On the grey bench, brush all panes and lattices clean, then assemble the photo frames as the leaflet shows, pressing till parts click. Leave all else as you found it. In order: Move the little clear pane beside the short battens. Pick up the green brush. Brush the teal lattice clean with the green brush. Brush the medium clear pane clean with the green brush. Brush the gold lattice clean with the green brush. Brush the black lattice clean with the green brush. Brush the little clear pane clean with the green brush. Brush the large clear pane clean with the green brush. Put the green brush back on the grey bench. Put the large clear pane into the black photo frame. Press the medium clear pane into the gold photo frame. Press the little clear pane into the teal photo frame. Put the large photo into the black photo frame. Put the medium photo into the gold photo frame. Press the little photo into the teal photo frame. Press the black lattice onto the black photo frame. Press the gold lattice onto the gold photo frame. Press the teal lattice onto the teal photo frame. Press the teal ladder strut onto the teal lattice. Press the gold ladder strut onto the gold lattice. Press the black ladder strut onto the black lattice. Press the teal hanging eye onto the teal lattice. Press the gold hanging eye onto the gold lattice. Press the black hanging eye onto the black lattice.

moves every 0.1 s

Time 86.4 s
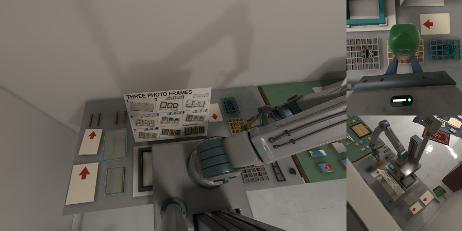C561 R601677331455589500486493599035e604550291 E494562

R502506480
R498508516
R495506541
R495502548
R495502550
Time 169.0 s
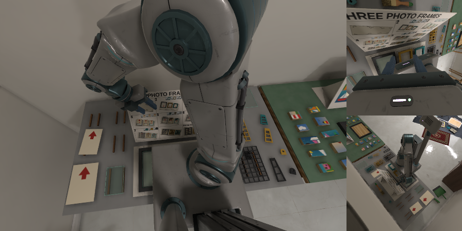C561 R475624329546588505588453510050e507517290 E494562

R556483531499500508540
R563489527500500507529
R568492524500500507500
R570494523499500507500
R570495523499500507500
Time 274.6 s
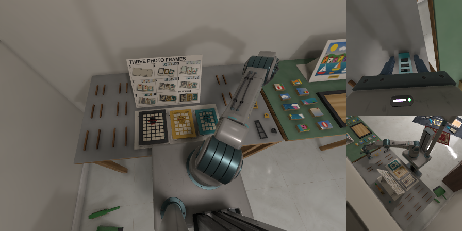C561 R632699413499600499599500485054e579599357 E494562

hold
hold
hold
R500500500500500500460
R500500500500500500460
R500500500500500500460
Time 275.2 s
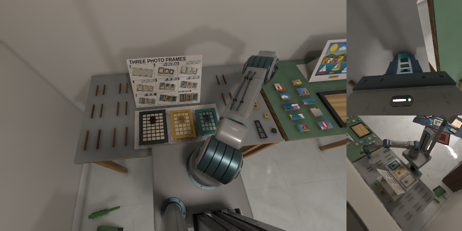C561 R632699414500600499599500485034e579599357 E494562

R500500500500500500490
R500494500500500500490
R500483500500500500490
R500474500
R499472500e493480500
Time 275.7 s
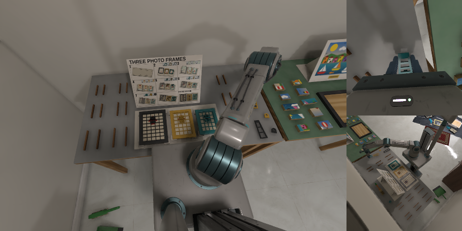C561 R632693414500600500599500485034e579594357 E494562

R499479500
R500489500
hold
hold
hold
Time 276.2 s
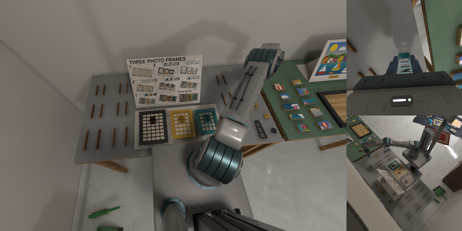C561 R632688414500600499599500485034e577591357 E494562

B495500500
B483500500
B467500500
B455500500
B452500500
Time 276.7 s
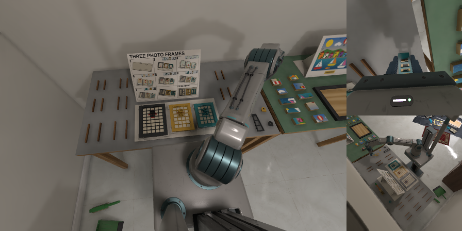C561 R632688414500600499599500485034e577591357 E494562

B460500500
B476500500
hold
hold
hold
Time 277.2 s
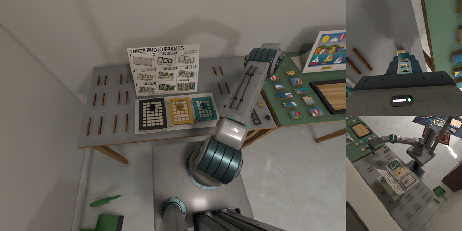C561 R632688413500600499599500485034e577591356 E494562

hold
hold
hold
R479495489500498500500
R457490477500496500500
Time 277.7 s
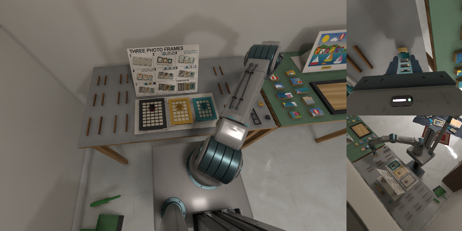C561 R626687411500600500599500487034e575587356 E494562

R443486471500496500500
R444489471499496500500
R446493471499495500500
R445494471499495500500
R444495471500495500500
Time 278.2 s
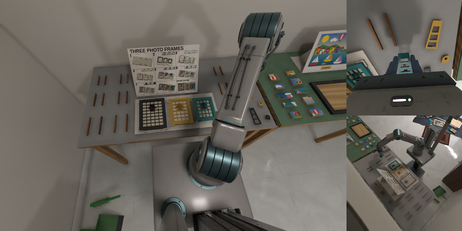C561 R598682396501600500600499495034e559561353 E494562

R445497471500496501500
R445500471499496501500
R445502471499495500500e471480492
R444504471499495500500
R445506471500496500500
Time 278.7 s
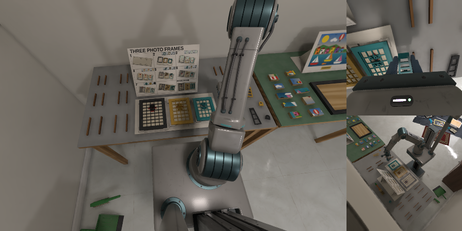C561 R570683380501600499600499503034e545548348 E494562

R447507472500496501500
R450508474500496500500
R455508478500496500500
R463508481499497500500
R479505488499498501500
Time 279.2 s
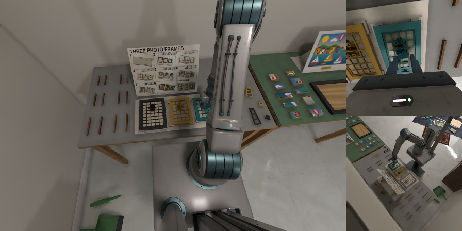C561 R547687368501600499600499509034e535544346 E494562

R492502496
hold
hold
hold
hold
hold
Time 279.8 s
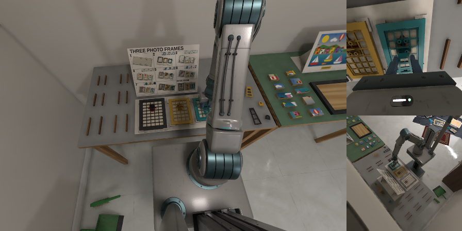C561 R546687368500600499600500510034e535544346 E494562

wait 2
R500504499
R500508498
R500509498
R500507499
R500504500501500499500
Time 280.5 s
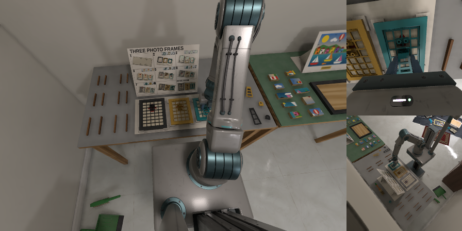C561 R546690367500600499600500510034e536547348 E494562

hold
R500500500500500500500
hold
hold
hold
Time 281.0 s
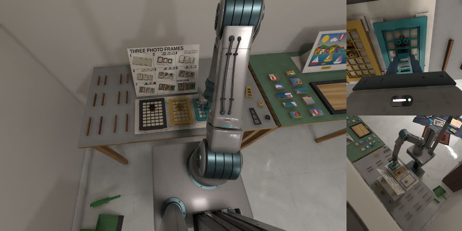C561 R546691368501600499600500510034e536547348 E494562

R500504500
R500507500
R500509500
R500508500
R500505500
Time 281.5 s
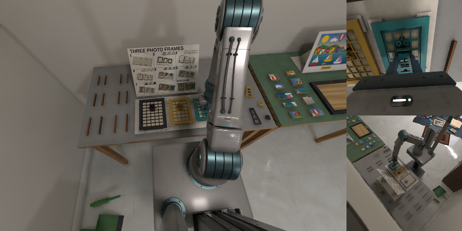C561 R546694368501600499600499510034e537549350 E494562

hold
R500500499
R500498499
R500495499
R500493499
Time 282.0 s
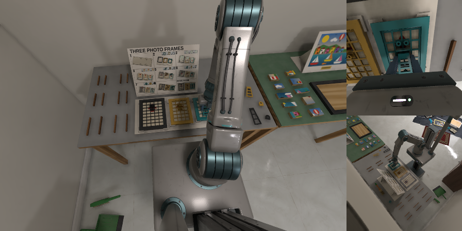C561 R546693368501600500600499510034e537549349 E494562

hold
R500497500
hold
hold
hold
R500502500
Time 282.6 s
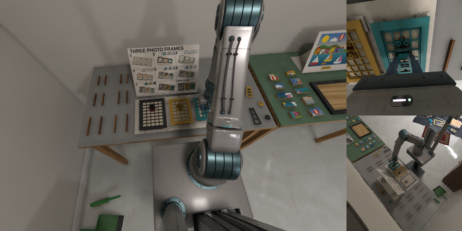C561 R546692368501600499600500510034e537548348 E494562

R500504500500500500517
R500504500
hold
hold
R500498500
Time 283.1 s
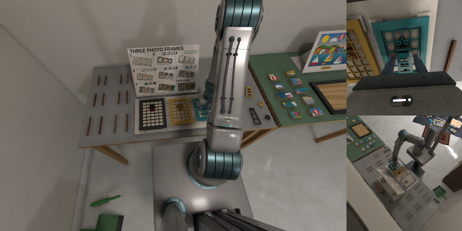C561 R546693368501600499600500510051e537549349 E494562

R500488500
R500476499
R500470499
R500471500
R500482501
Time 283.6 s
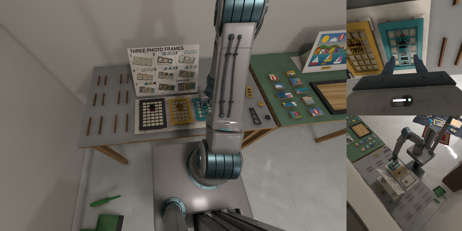C561 R546682368501600500600500510051e533540342 E494562

hold
hold
hold
R521496511500502500503
R543493522500504500500e515506505
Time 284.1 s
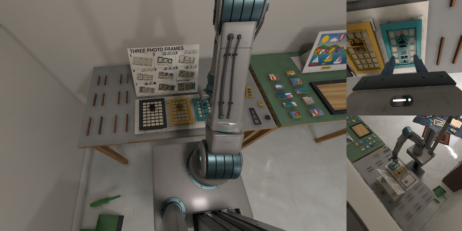C561 R549680369501600499600499509052e534539341 E494562

R555493529500505500500
R554495529500505500500
R553497528500506500500
R554499527501506500500
R554501528501505500500
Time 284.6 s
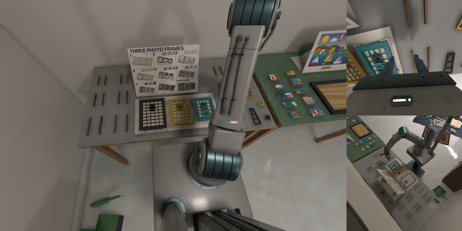C561 R576678384500600499600500499054e545546346 E494562

R554502529500505499500
R553505528500505499500
R553507528501505500500
R553508528501505500500
R552510528501505500500
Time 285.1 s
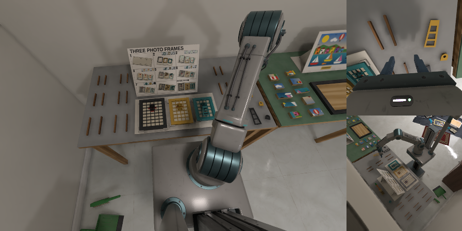C561 R601680397500600500600500491054e559561353 E494562

R550512527501505499500
R547512525501505500500e526545510
R542512522500504500500
R534511518500503500500
R520507511501502499500
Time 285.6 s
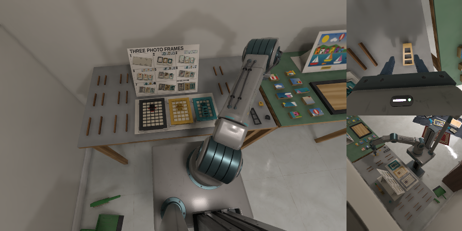C561 R626686411500600499598500483054e573584357 E494562

hold
hold
hold
hold
hold
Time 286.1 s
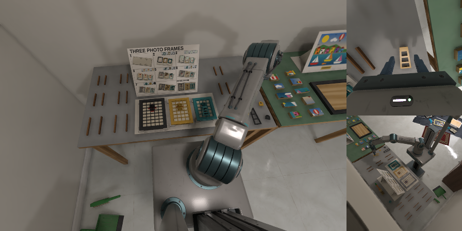C561 R628687412500600500598500482054e574586357 E494562

hold
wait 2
R501510501
R501520501
R500524501499500501500
R500520501
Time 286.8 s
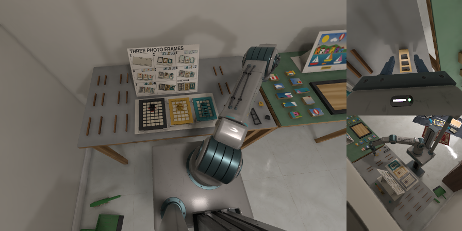C561 R628693412500600500598500482054e575591358 E494562

R500516500
R500514499
R500507500
hold
hold
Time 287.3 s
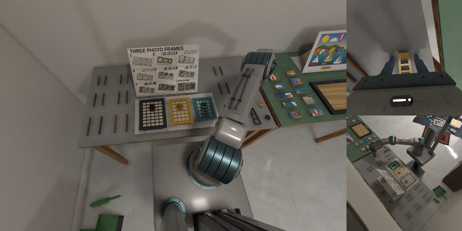C561 R629699412500600500598500482054e576595358 E494562

R499500500500500500460
R500500500500500500460
R500500500500500500464
hold
R500494500
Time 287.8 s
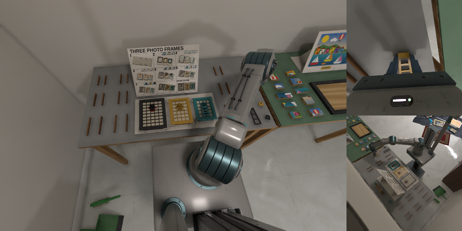C561 R629699412500600500598500482032e576595358 E494562

R500484500
R500475501
R500472500
R500478500
R500489500
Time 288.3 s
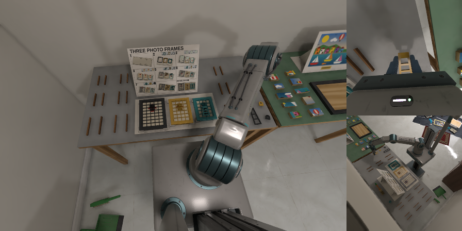C561 R629688413500600500598500482032e575588357 E494562

hold
R500500500
hold
R487497495500499500500
R464494486500497500500
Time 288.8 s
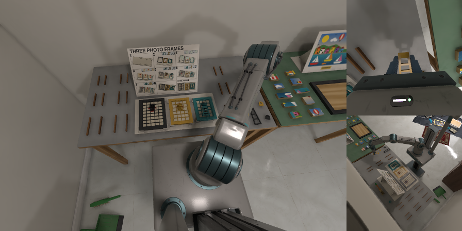C561 R628687412500600500598500482032e574585357 E494562

R445490480500496500500
R438489477500496500500
R439492476499497500500
R439494476499496500500e462464494
R438494477499496500500e462468493
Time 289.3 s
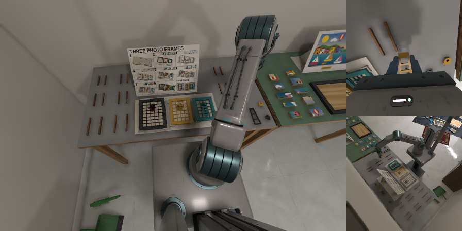C561 R600683402500600500599500488032e555562355 E494562

R438495477500496500500e465471491
R439497477500496501500
R438498477499496501500
R438499478499496500500
R438500478500496500500
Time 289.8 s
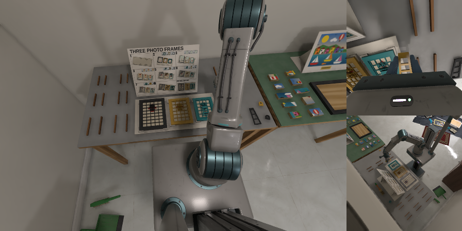C561 R568682390500600500600500495032e538549350 E494562

R439501477500496500500
R439502477500497500500
R438504477499497500500
R438505477499496501500
R440507477500496501500
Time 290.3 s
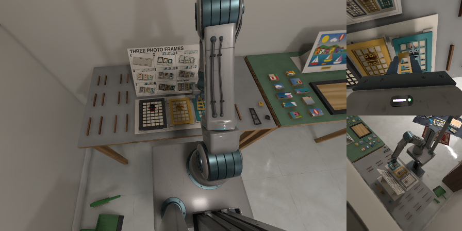C561 R534683376501600499600500503032e521544344 E494562

R441507478500496501500
R446507480500496500500
R453507483500497500500
R467505488500498500500
R484503494
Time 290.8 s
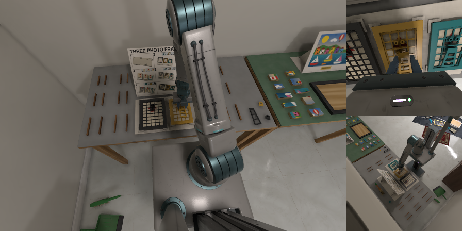C561 R510687367500600500600500508032e506544341 E494562

hold
R501500500
hold
hold
hold
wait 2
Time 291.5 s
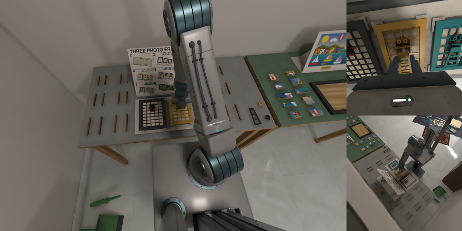C561 R508687366500600499600500509032e505544341 E494562

hold
R500505500
R500510499500499500500
R500511499
R500508500500499500500
R500504500
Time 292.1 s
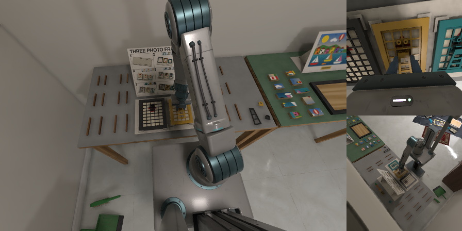C561 R507691366500600499600500510032e506547344 E494562

hold
hold
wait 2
R501500500
hold
hold
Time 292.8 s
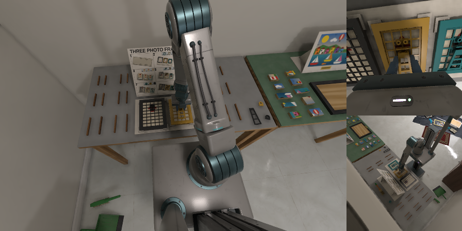C561 R508691366500600499599500510032e506547344 E494562

R500501499
R500504499
R500507500
R501508500
R501508500
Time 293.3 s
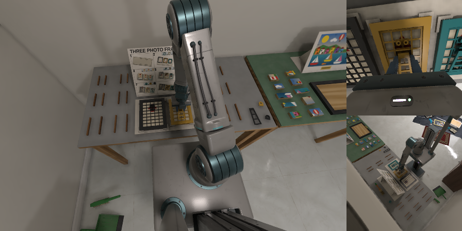C561 R508693366500600499599500510032e507549346 E494562

R501506500
hold
R501503500
R501500500
R501497500
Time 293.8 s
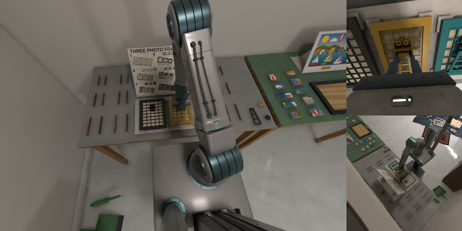C561 R508693366500600499599500510032e507549346 E494562

R501495500
hold
R501497500
hold
hold
R501499500
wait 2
R501502500
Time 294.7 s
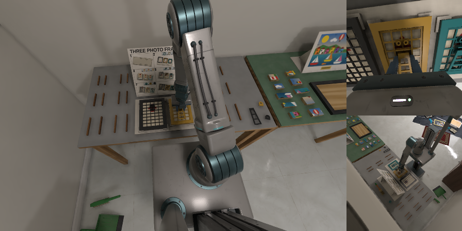C561 R508692366500600499599500510032e507548345 E494562

R501504500500500500517
hold
R501501500
hold
R500498500
